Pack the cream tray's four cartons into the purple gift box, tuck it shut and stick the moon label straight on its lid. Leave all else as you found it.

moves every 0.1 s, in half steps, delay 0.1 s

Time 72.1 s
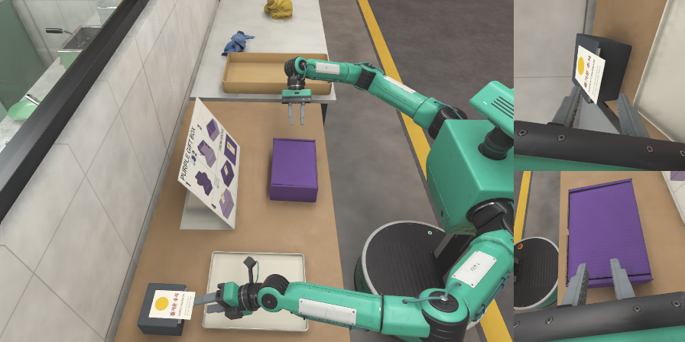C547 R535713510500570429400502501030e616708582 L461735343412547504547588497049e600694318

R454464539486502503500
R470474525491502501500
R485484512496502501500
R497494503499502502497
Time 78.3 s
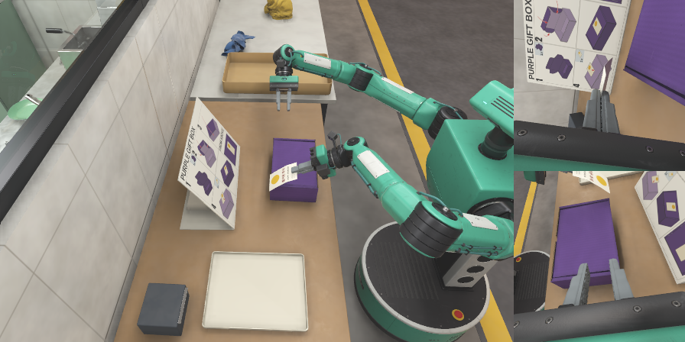C547 R524705519498562421400500503027e610706577 L529712448412547506546589497000e595660354

L534502606
L534500606
L532500599
L526498580500502500500
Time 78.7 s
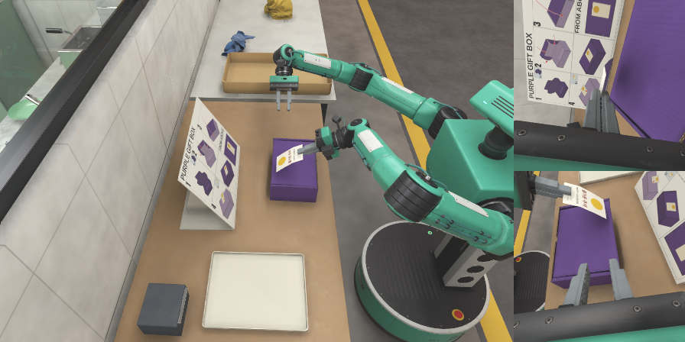C547 R524705519498562421400500503027e610706577 L536713470412547506546588497000e591659375

L519498554
L510498525
L504498506
hold
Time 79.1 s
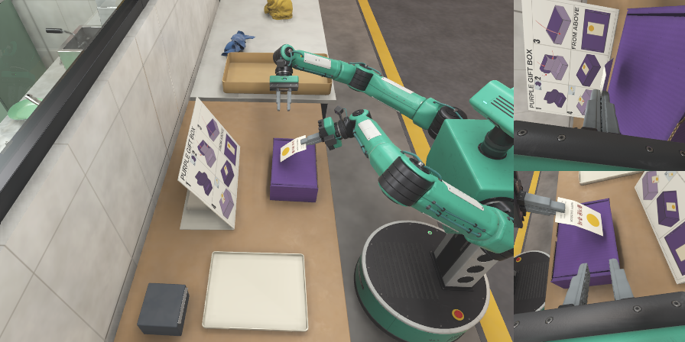C547 R524705519498562421400500503027e610706577 L539713480412547506547588497000e591660387

hold
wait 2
L501498496
L499498496
hold
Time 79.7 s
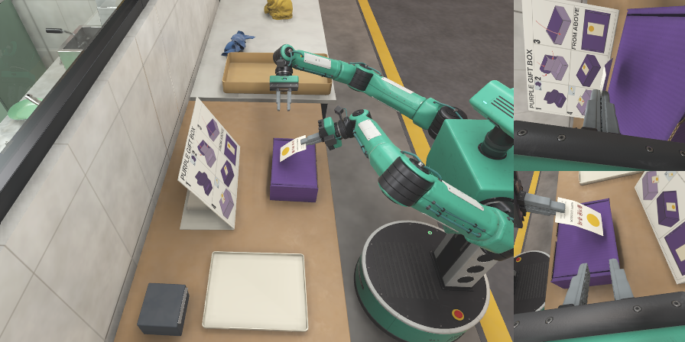C547 R524705519498562421400500503027e610706577 L539713480412547506546588497000e591660387

hold
hold
R506510479 L499520497e495508507
R509522457500502500500 L499542497e490518509
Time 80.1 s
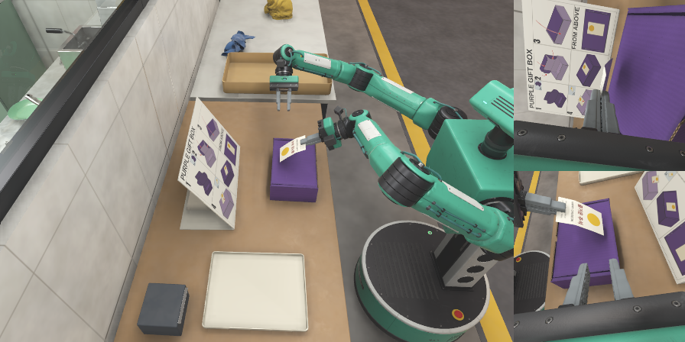C547 R524705519498562421400500503027e610706577 L539713480412547506546589497000e590660387

R511538434500506500500e504518506 L507552498500502500500e488522510
R514546420500508500500e502522505 L518550496
R518550411500508500500e501524503 L525546496
R516550410500506500500e497526497 L525546496
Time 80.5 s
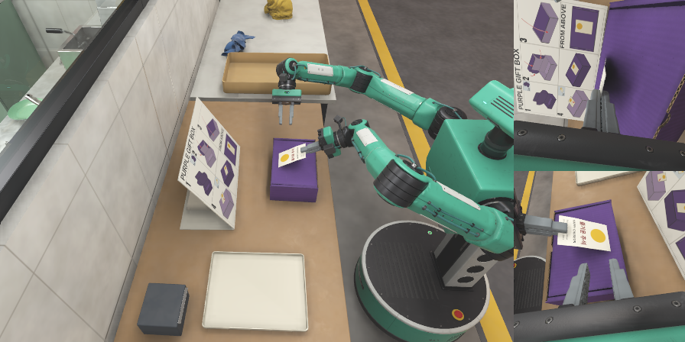C547 R526714505495562421400500507027e612709578 L541724480412547507546589496000e589663389

R510550419499504502500e490524492 L518542498
R506550425500504500500e486522484 L513534498
R504548436500502500500 L507518498
R503544444 L505506498
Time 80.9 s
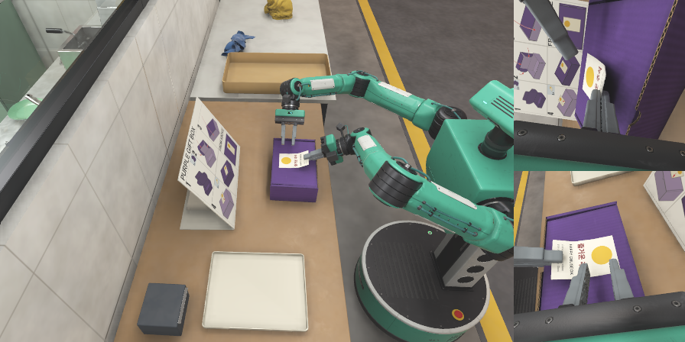C547 R527725488492562422401500510027e610714577 L544733479412547507546588496000e587666391

R501534462
R501526479
R502520490
R502518494
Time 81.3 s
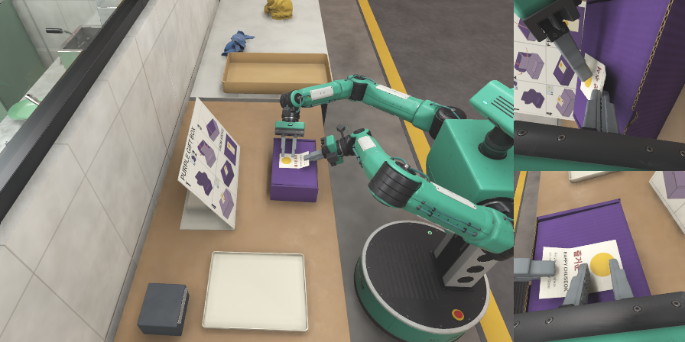C547 R527732482492562422401500510027e608717575 L544733479412547507546588496000e587667391

R501512496
hold
hold
L503496499500500500510
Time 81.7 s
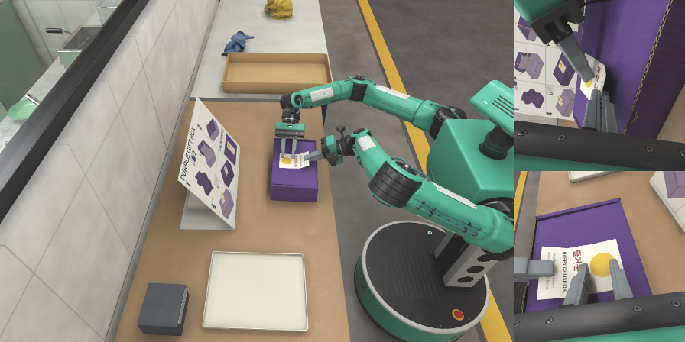C547 R527733481492561421401500510027e608718575 L544733479412547507547588496000e587667391

L505494498500500500509
R503508497 L518486496
L537476492500500500506
L546460478
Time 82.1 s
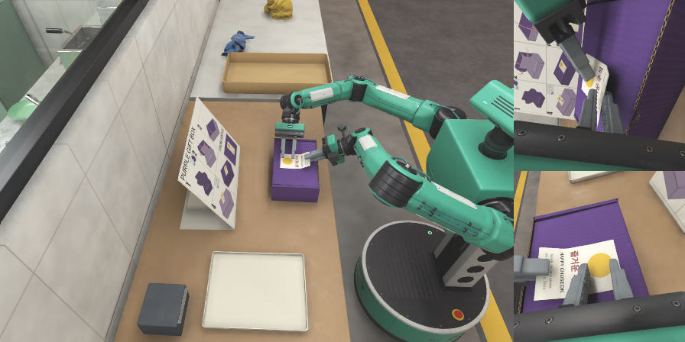C547 R527733481492561421401500510027e608718575 L546732479412547507547588496008e587666391

R503508497 L541450462500500500516
R516508497 L536442443
R531508496 L533440433501498498504
R540508495 L526450441
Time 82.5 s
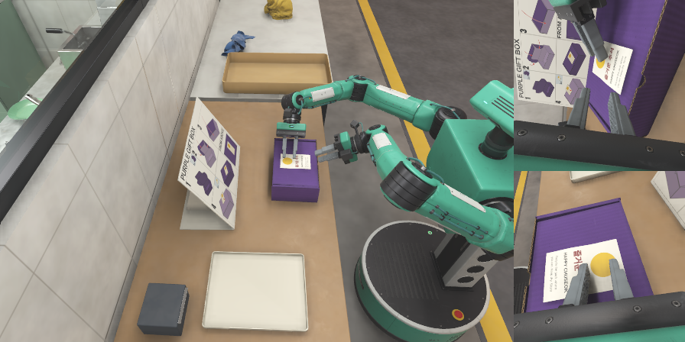C547 R529733481492561421401500510027e609718576 L554721470412547507547588496029e591659383

R543508494 L517464459500500500500
R542508496 L508482479
R542506496
R535506487
